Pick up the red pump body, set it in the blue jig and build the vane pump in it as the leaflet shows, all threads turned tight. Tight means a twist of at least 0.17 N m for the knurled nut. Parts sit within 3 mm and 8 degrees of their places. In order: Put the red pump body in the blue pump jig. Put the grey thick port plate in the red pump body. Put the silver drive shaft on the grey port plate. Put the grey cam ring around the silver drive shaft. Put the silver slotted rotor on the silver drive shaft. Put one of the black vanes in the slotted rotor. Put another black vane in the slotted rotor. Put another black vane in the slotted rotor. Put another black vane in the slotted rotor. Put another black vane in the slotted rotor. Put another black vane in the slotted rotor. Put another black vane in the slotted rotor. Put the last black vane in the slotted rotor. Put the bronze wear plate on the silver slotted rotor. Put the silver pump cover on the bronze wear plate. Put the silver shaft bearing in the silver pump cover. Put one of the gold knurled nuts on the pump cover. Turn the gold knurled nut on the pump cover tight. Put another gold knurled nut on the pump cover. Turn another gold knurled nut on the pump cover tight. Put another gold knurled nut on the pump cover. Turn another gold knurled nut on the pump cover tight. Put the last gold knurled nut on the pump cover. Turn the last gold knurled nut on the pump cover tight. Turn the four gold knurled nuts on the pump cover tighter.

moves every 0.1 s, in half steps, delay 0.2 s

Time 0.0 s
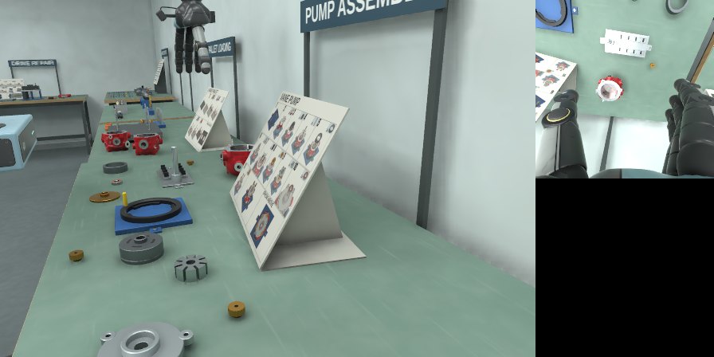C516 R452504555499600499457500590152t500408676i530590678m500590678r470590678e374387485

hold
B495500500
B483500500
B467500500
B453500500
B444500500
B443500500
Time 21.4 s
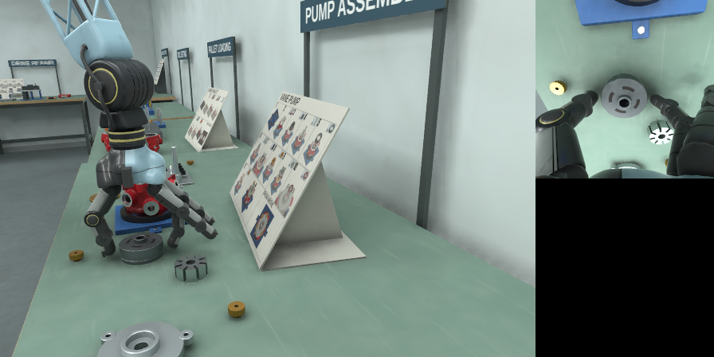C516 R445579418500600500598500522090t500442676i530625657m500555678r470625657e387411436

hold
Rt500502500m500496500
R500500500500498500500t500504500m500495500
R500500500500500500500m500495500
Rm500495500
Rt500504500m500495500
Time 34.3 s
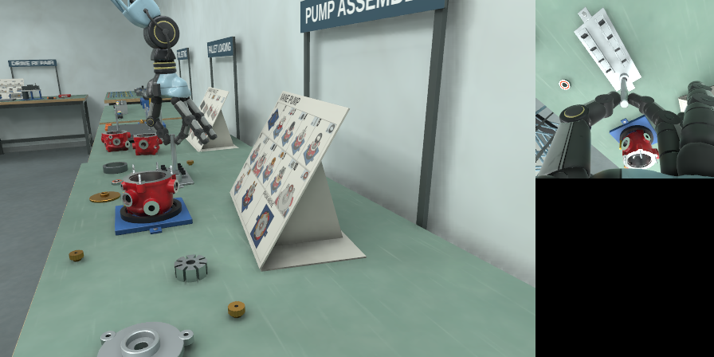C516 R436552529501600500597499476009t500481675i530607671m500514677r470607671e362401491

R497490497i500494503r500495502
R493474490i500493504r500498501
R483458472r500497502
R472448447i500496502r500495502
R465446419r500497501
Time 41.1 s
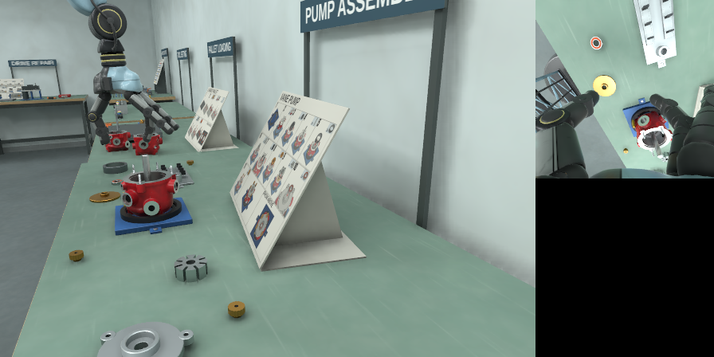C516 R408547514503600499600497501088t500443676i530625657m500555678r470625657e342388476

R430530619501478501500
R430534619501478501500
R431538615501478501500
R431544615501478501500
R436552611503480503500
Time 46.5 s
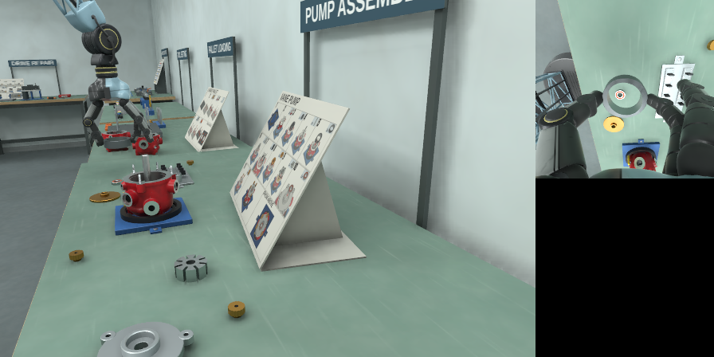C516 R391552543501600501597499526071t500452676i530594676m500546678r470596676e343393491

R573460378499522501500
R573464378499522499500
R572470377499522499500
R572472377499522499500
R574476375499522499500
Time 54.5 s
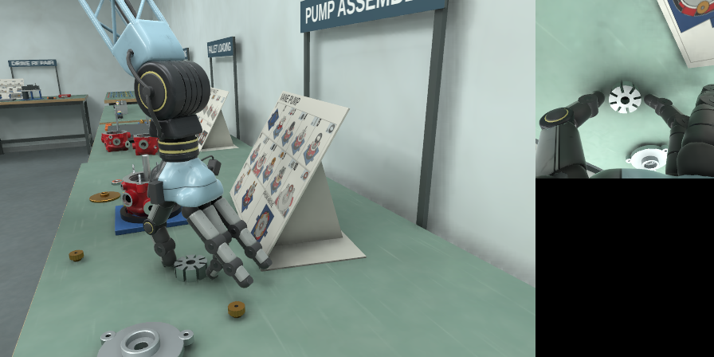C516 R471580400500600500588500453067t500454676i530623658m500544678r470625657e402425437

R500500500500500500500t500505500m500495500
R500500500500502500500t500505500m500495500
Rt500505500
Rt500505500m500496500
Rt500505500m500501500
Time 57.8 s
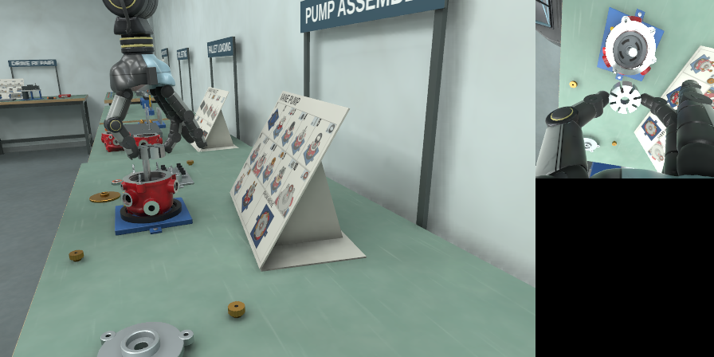C516 R443540452501600501577498564049t500463675i530602674m500535678r470598676e358391451

R486510526
R494508508
hold
R500502500
hold
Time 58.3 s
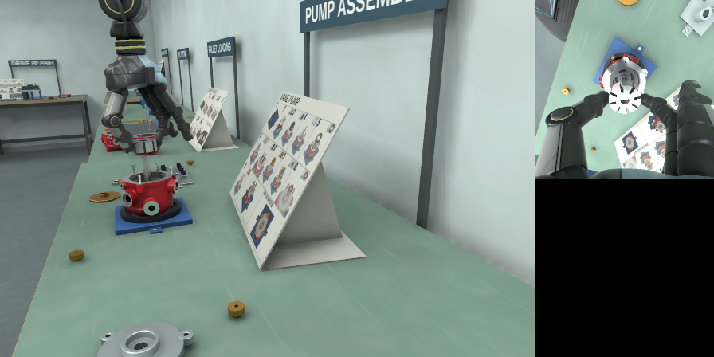C516 R436541465500600502565498576049t500463675i530602674m500535678r470598676e354390454

hold
hold
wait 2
R500508500
R500518500
R500534500
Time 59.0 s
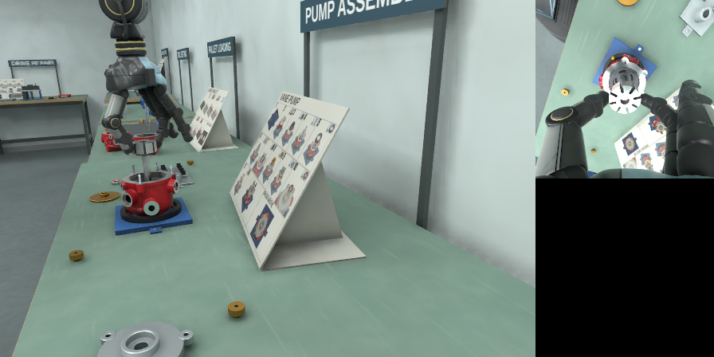C516 R436541465500600502565498576049t500463675i530602674m500535678r470598676e354390454

R501544501
R500550500
R500548500
R500538500
R499526501
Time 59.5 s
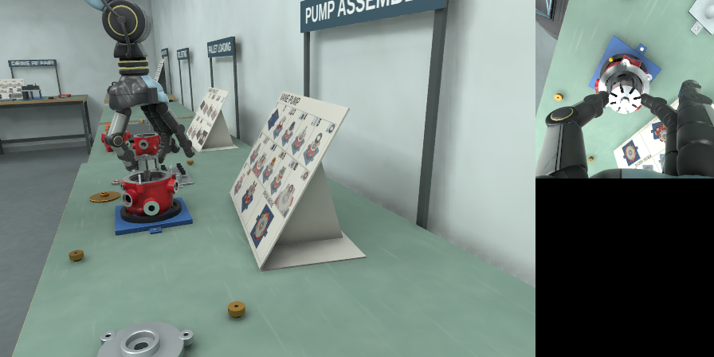C516 R436552465500600502565499576049t500463675i530602674m500535678r470598676e361393454

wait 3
R499502499t500506499m500490498r500500499
Rt500505499m500491498r500501499
Rt500504500i500507495m500492499r500501499
Ri500509494m500493499r500502499
Rt500503500i500510494r500504498
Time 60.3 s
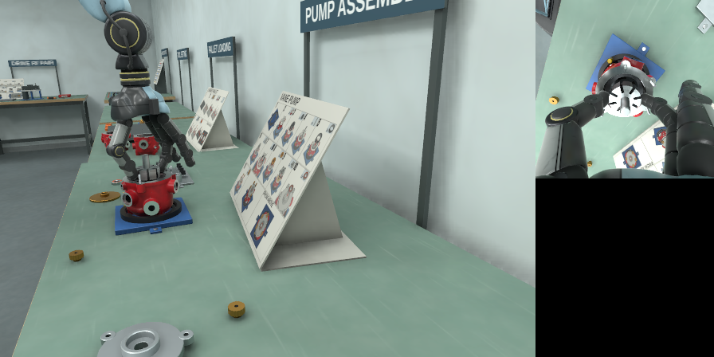C516 R436556465500600502565499576049t500463675i530602674m500535678r470597675e366395454

Ri500510493m500493498r500505497
Rt500502500i500509494r500506497
R500504500t500501500i500501499m500497499r500501499
Rt500501500i500495504m500500501r500497502
Rt500499500m500501500
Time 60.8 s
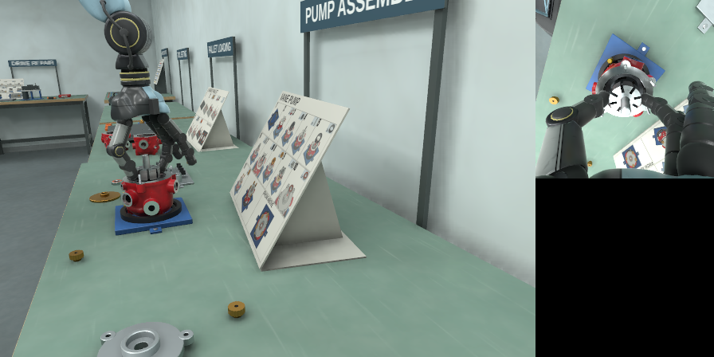C516 R436556465500600502565499576050t500463675i530611668m500536678r470602673e366395454

R499504499i500495504
Rt500498500m500502500
Rt500497500
Rt500493500i500501500m500505500r500501499
Rt500491501i500508495r500513492
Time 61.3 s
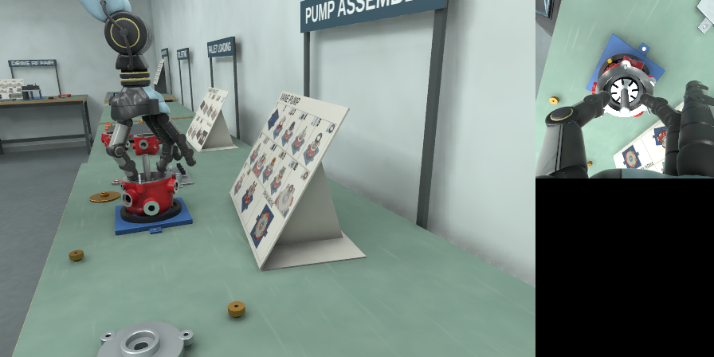C516 R436556465500600501565499576051t500463675i530606672m500537678r470600674e366395455

Rt500490501i500515489r500516490
Rt500491501i500511492r500518488
Ri500509493r500514490
Rt500494501i500508493r500510492
Ri500507494r500506495
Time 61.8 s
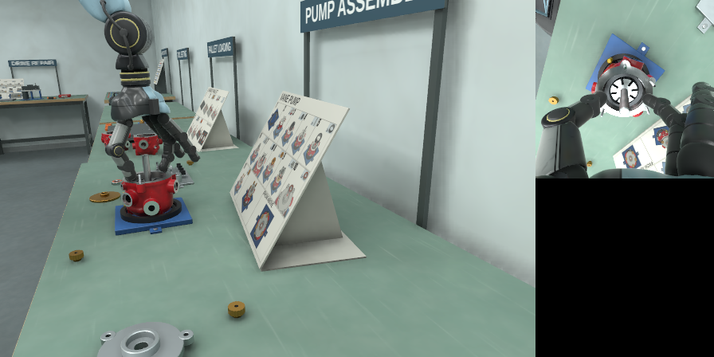C516 R436556465500600502565499576061t500457675i530616665m500542678r470614666e366395454

hold
Rt500496501r500503497
Rt500497501i500501499
Ri500501499
R497500500t500499501m500498500
R494482503t500504500m500495500r500503497
R489462512501498499500t500509500m500491500
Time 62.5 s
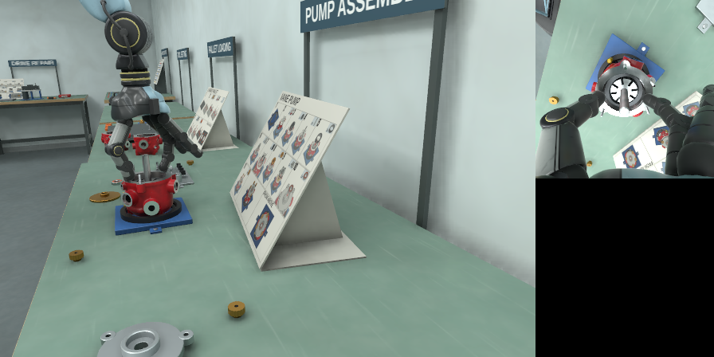C516 R436556465500600501565499576064t500454676i530624658m500542678r470622659e366395455

R471452542500490497500t500512500m500489500r500503497
R452458578499480499500t500512500m500488500
R441476609499468501500t500512500m500488500
R442492621499460501500t500512500m500488500
R449506629500454500500t500513500m500489500
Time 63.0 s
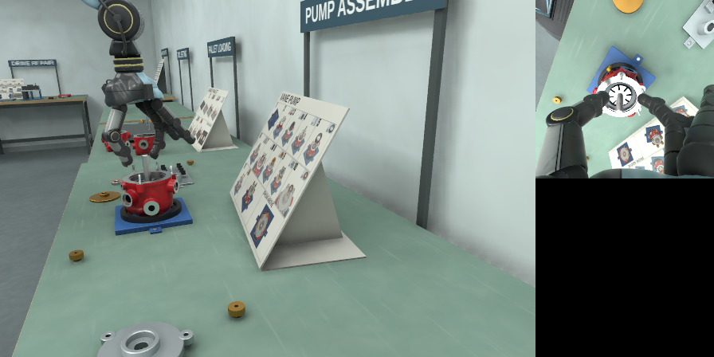C516 R431548473501600502559498580044t500464676i530624657m500531678r470621660e356391457

R453512633500454500500t500512500m500494500
R460518635500454500500t500506500m500496500
R470524637500454500500t500501499m500498499
R478530638501452501500t500503499i500498501m500493498r500503498
R485534637501452501500t500502500i500501500m500499500r500505496
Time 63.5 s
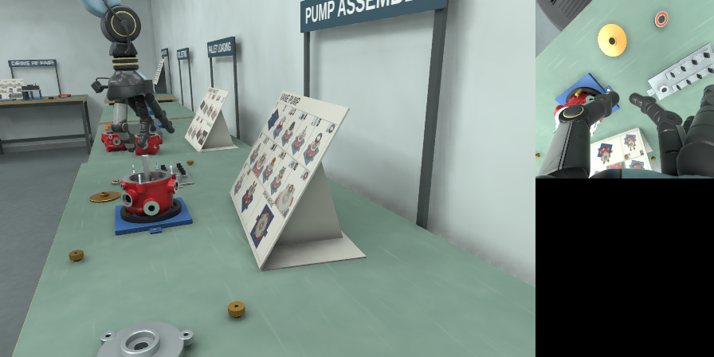C516 R418549506501600500525499597015t500479676i530624657m500518678r470621660e354391467

R494540634500454500500r500504497
R498544633500456500500
R507552628501458499500
R512558615501462499500
R514556584501474499500
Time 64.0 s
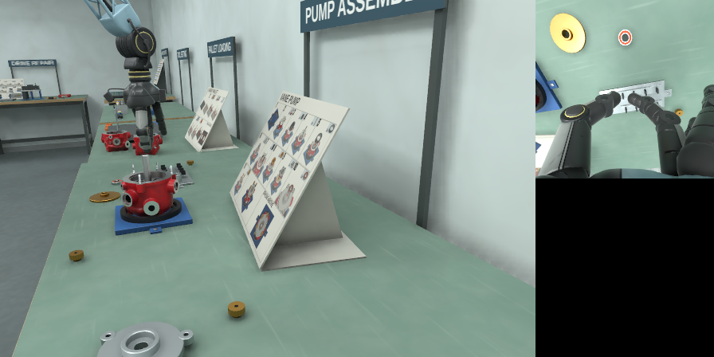C516 R415558540500600499484501599011t500481676i530625657m500515678r470624657e367400483

R512548556501488499500
R507532526
R505520509
hold
hold
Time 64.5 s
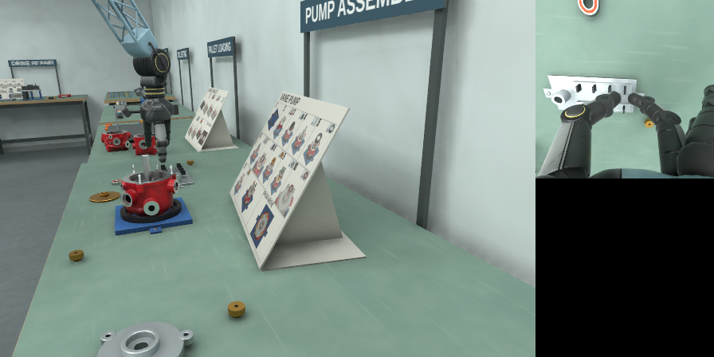C516 R418570560500600499465501594011t500481676i530625657m500516678r470625657e378413497

hold
hold
hold
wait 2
R499512499
R496522498
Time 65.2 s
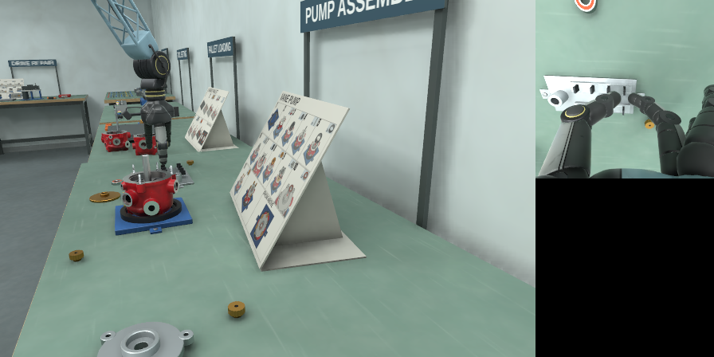C516 R418572560500600500465500594011t500481676i530625657m500516678r470625657e378413497

R496526498
R499520499
R500512500
hold
hold
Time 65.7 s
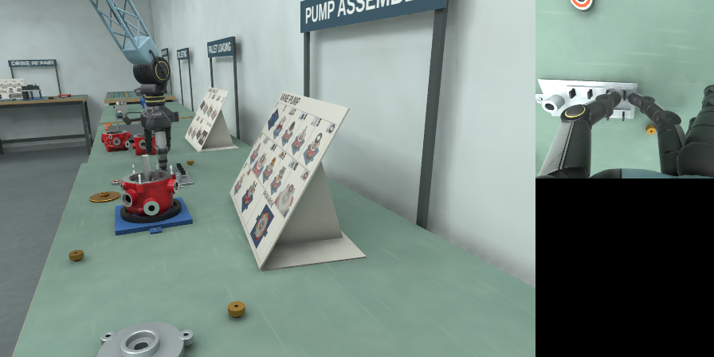C516 R418576559500600500465500594011t500481676i530625657m500516678r470625657e380415499

hold
R500500500501498501500t500502500m500498500
Rt500505500m500495500
Rt500505500
Rt500505500m500495500
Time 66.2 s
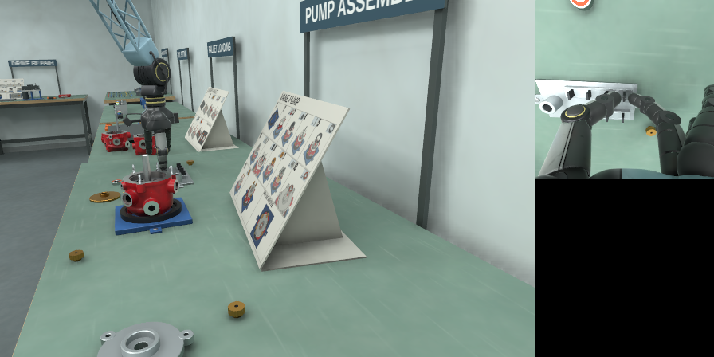C516 R418576560500600500465500594010t500482676i530625657m500515678r470625657e380416499

Rt500505500m500495500
Rt500503500m500498500
Rt500501499i500498502m500497498r500498502
R500500500i500496504r500496504
R500496500i500495504r500495504
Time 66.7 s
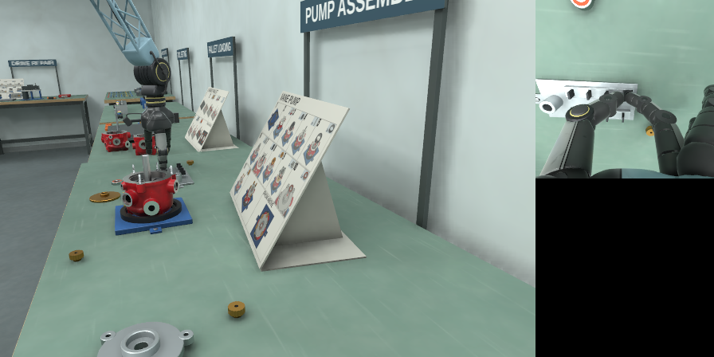C516 R418576560500600500465500594001t500487677i530625657m500511679r470625657e381416498

R500490500i500495504m500498499
R500486500
R500486500r500498501
R498492504
R497498505
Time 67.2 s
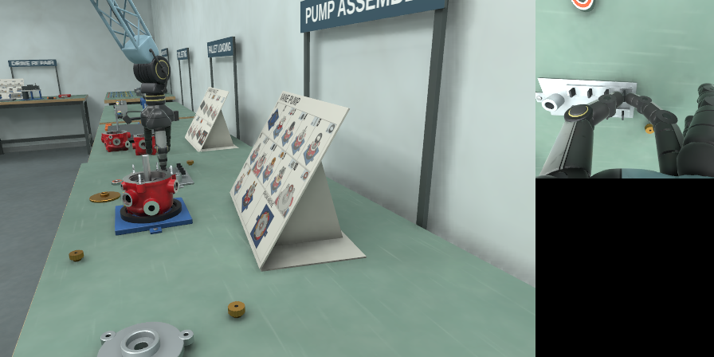C516 R418574560500600500465500594001t500486676i530619662m500511678r470619661e380415498

R497506505
R499512501
R500510500
R500502500
R500488500
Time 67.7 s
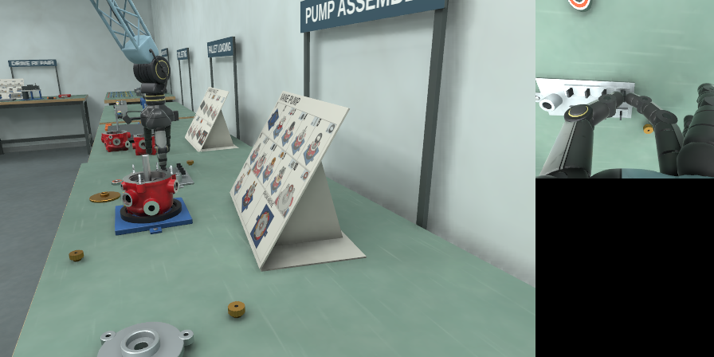C516 R417575561500600500465500594001t500486676i530619662m500511678r470618662e380415498

R500480500
R500482500
hold
hold
hold
